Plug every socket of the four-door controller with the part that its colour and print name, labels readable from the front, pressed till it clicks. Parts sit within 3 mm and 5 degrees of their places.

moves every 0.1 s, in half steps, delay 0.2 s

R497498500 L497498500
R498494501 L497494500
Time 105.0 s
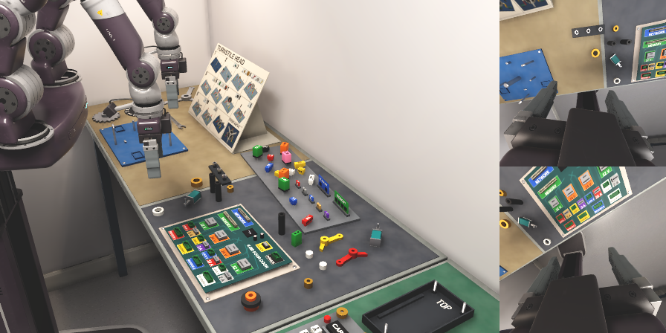C529 R432651529500600500509500400094e395536530 L433648622500600501509501400094e390535623

R498484501e500486500 L498484501e500486500
R497476500e503476500 L498476501e503476500
R497480500e504480499 L497482500e504480499
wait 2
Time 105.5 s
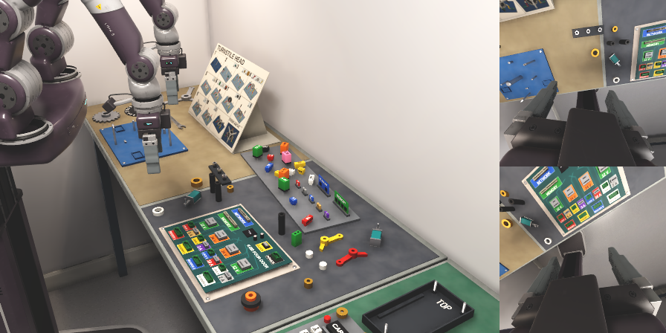C529 R432648528500600500509500400094e394533530 L433644622500600501509501400094e390532623

L498498501
hold
hold
B502500503
B509501513
B520503529
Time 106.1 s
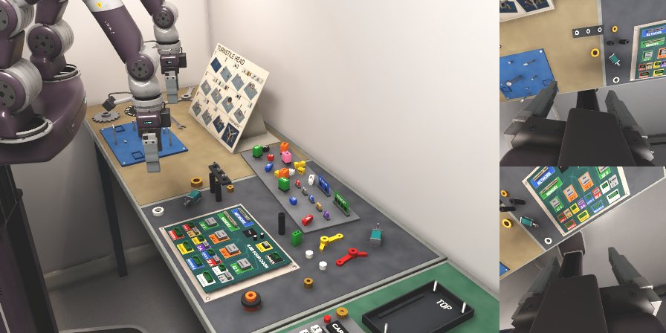C529 R432647529500600500509500400094e395532530 L433644622500600501509501400094e390532623

B531506544
B540507557
B545508564
B548509568
B549510570
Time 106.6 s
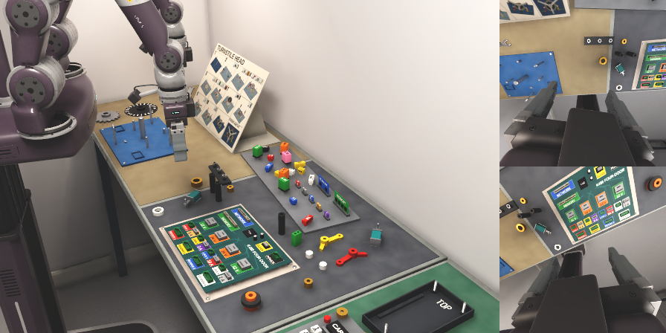C529 R452647547500600500524500403094e419532545 L439644639500600501524501403094e398532636

B545509566
B539508557
B532506545
B522504532
B511501516
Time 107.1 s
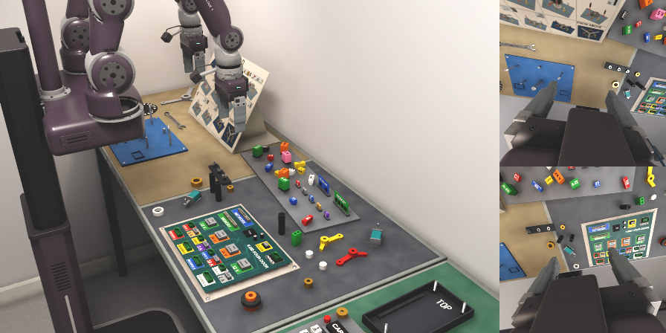C529 R477648581500600499545500411094e442532568 L444644668500600500545500411094e403531653

hold
R494498492
hold
hold
hold
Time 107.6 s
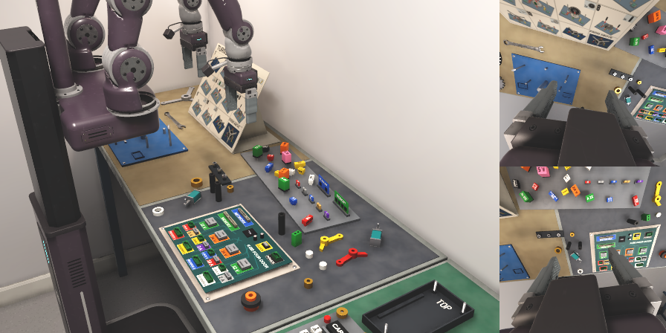C529 R482647590500600500550500413094e447532575 L443644675500600501550501413094e404531658

hold
hold
hold
R511512502500502500500
R535530506500506500500
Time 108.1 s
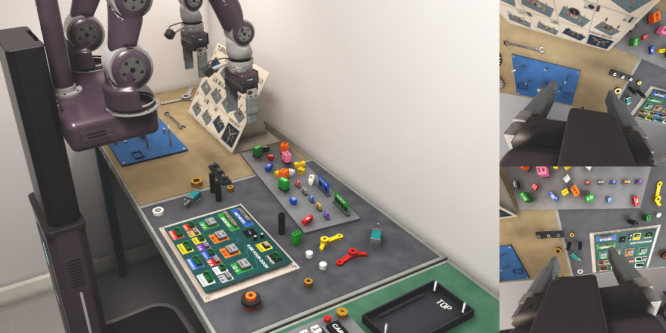C529 R482648590500600499550500413094e448532575 L444644675500600500550501413094e405531658

R569552516500510500500
R597568523502512499500
R612568526502514499500
R615556527502514499500
R593534520500512497500
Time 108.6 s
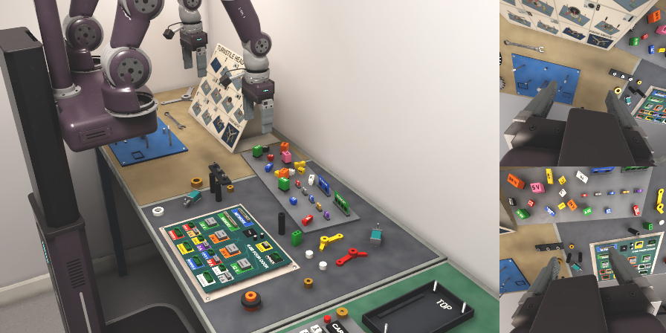C529 R496658593499600500544500410094e462543580 L444644675500600501550501413094e405532658

R562514513500510497500
R532500506
R512496503
R501498502500500497500
hold
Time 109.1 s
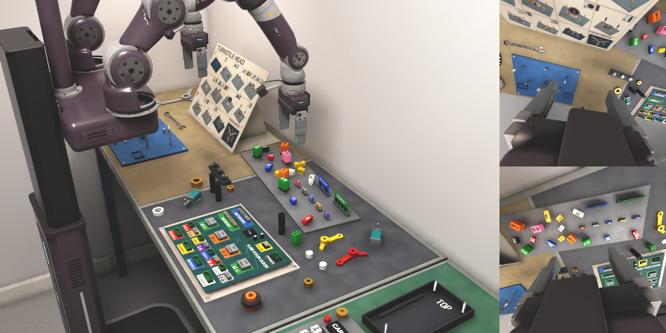C529 R518666598499600500535500406094e476557583 L444644675500600501550501413094e405531658

hold
hold
hold
hold
R496496498
R494496499
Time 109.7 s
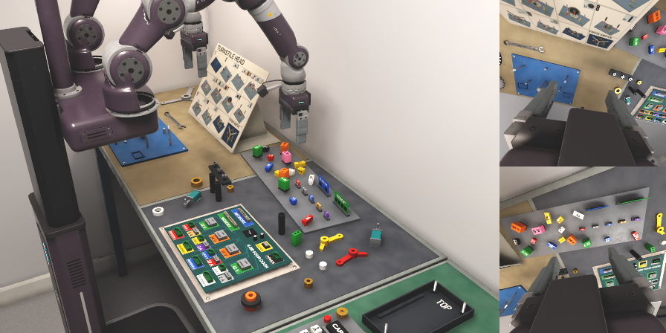C529 R518666598500600500535500406094e476557583 L444644675500600500550501413094e405531658

hold
hold
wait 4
R494510505500488500460
R488528514500470500460
R480552527500446500460
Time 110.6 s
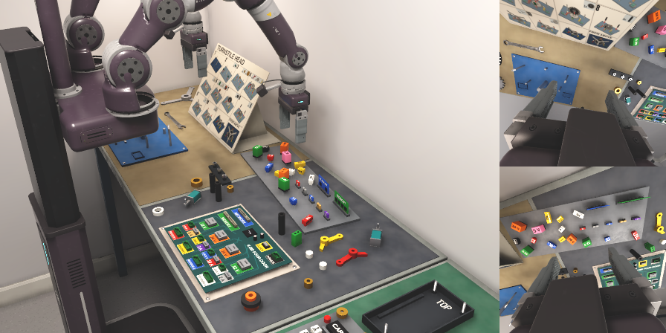C529 R518666598500600500535500406094e476557583 L444644675500600500550501413094e405531658

R475572534500430500479
R476582531502436499500
R481582522502452499500
R488568511500472497500
R494548502
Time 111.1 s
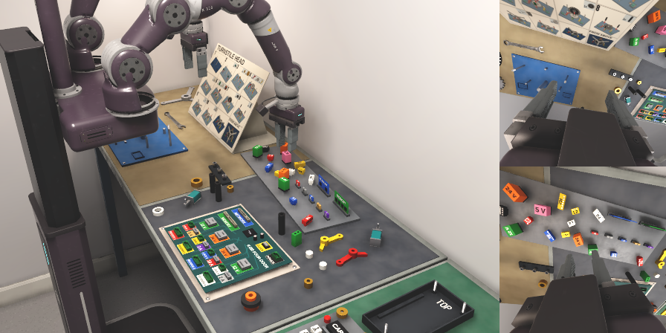C529 R514682605499600500574500433034e479567590 L444644675500600501550501413094e405531658

R497524500
R497506500
R498498501500500500500
hold
hold
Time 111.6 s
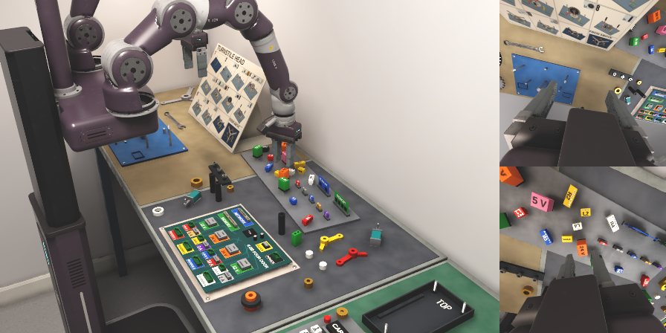C529 R513693607500600500582500442034e481576592 L444644675500600501550501413094e405531658

R500514500500502500500
R500530500500504500500
R497538500500504500500
R497538500
R497534500
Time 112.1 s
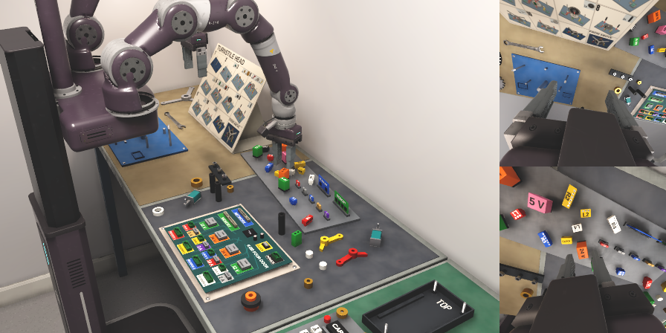C529 R513698607500600500581500441034e482581593 L444644675500600500550501413094e405531658

R499524498
hold
R497500500
R497498500502500499466
hold
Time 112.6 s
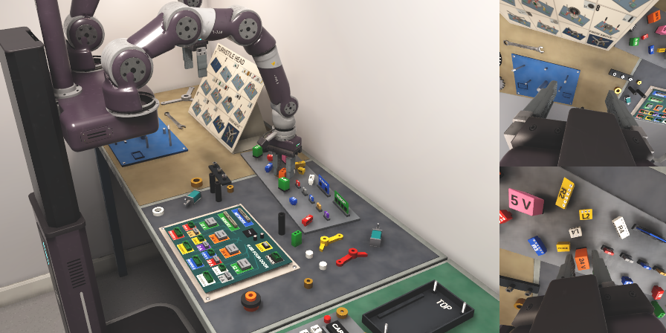C529 R513704607500600500581500441034e483586593 L444644675500600500550501413094e405531658

hold
hold
hold
hold
R497484500
R498466497
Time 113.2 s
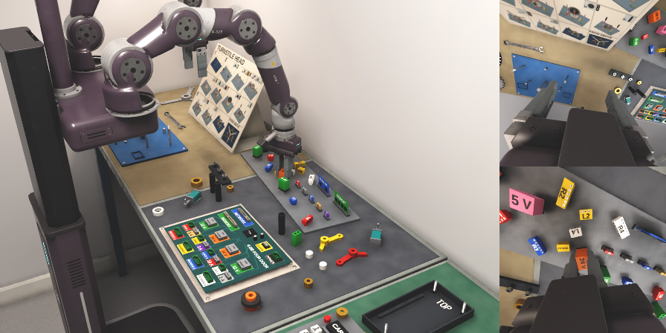C529 R513704607500600500581500441020e483586593 L444644675500600500550501413094e405531658

R492442486500494500500
R486428468500488500500
R470436437498476501500
R457456410498466501500
R451478387498460501500
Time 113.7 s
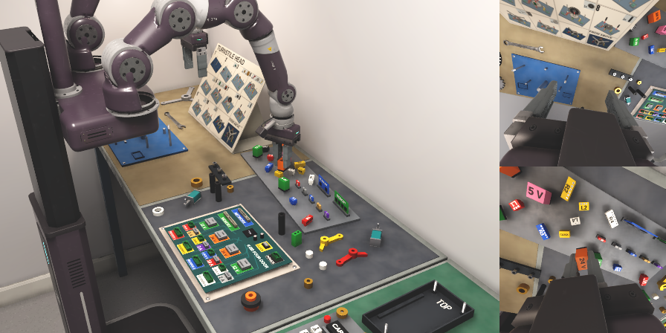C529 R511692602501600501584500446020e481575590 L444644675500600500550501413094e405531658

R445492376498458501500
R444498375498456501500
R441498372497456500500
R440498373497456500500
R438500374498456501500
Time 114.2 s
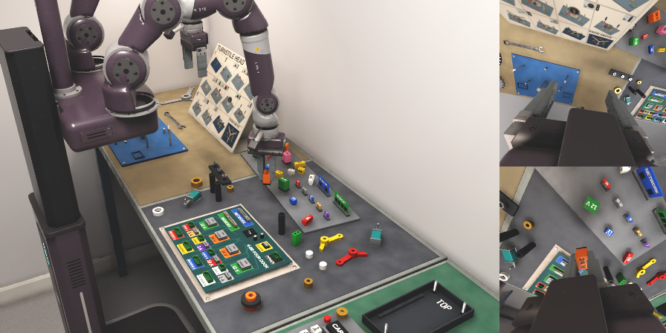C529 R497688572500600501598500482020e479564571 L444644675500600500550501413094e405531658

R439500376498458501500e471498397 Le500498500
R442500376500456500500e467500392 Le501500502
R447504380500456500500e464504392
R453512388498458501500
R463530410498466501500
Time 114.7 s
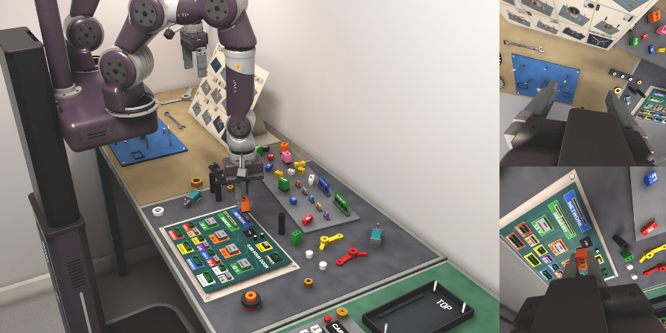C529 R481689538501600501598499522020e476562544 L444644675500600500550500413094e405531658

R473544438498476501500
R488544467498486501500
R496532488
R499514498
R497502500
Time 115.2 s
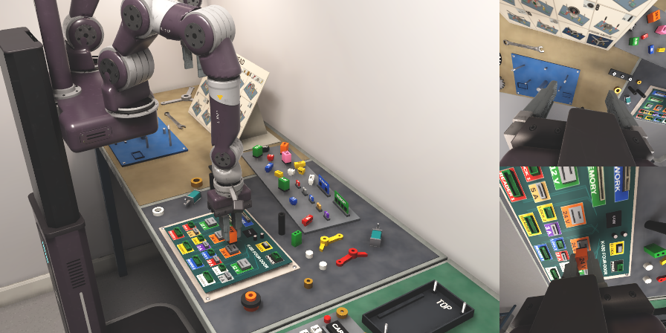C529 R474698521499600500590500544020e468572526 L444644675500600501550501413094e405532658

hold
hold
hold
hold
hold
R497498502
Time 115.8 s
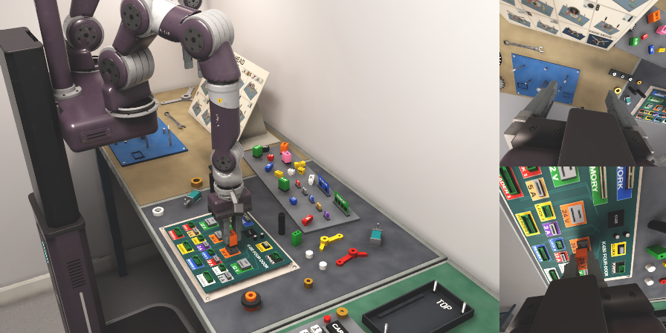C529 R474700520499600500590501544020e467574526 L444644675500600501550501413094e405532658

hold
R498500504
R499504508
R499506508
R498508504500500497500
R497510502
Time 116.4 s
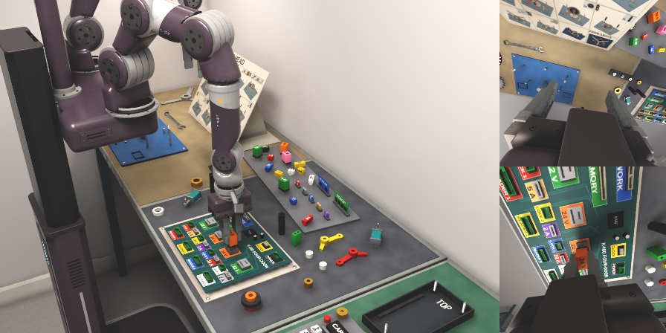C529 R474700521499600500590501544020e468575527 L444644675500600501550501413094e405532658

R496508501
R498506501
hold
hold
R498510501
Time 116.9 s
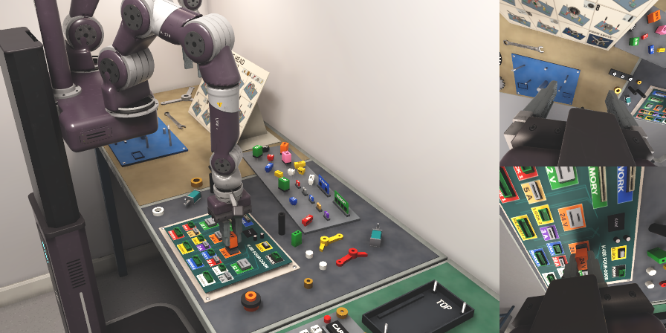C529 R474702522501600500590499544020e468576527 L444644675500600501550501413094e405532658

R497518502
R497522502
R497524502
hold
hold
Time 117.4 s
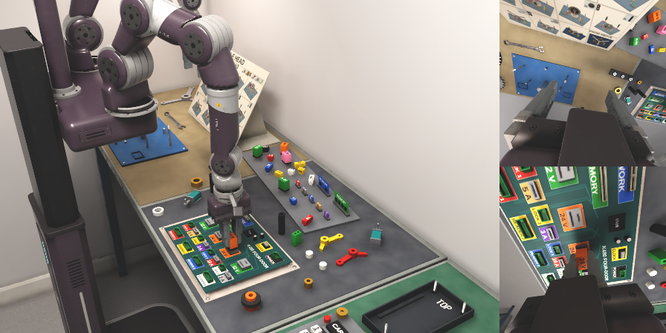C529 R474703522501600500590499544020e467577527 L444644675500600500550500413094e405532658

hold
R498512501
R498508501
R498504501
R498502501
R498498501
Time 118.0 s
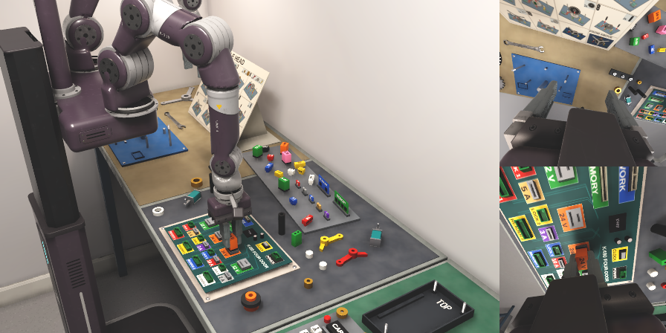C529 R474703522501600500590500544020e467578527 L444644675500600500550501413094e405532658

R498494501
hold
hold
L497500502
hold
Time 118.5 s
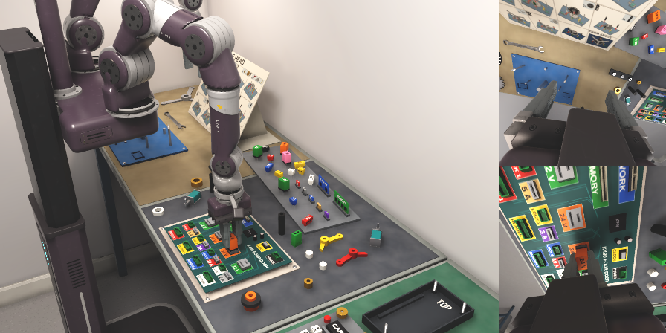C529 R474703522500600500590500544020e467578527 L444644675500600501550501413094e405532658

R497494502500500500511
R497496502
R497500502
hold
R497498500
